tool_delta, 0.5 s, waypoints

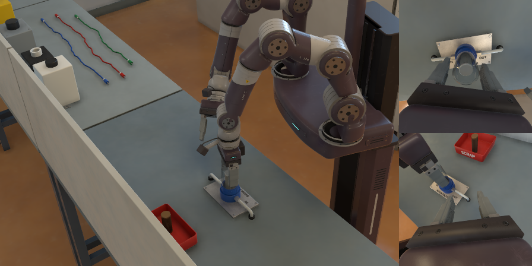R -35 1121 1444, -19 67 -71, -97 0 26, 54. L 18 1162 1307, -1 100 0, -24 0 97, 70. Base. Camera 2082, -4 60 80, 100 7 0

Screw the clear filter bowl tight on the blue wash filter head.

R500499500 L469493408500499477500 B500500500
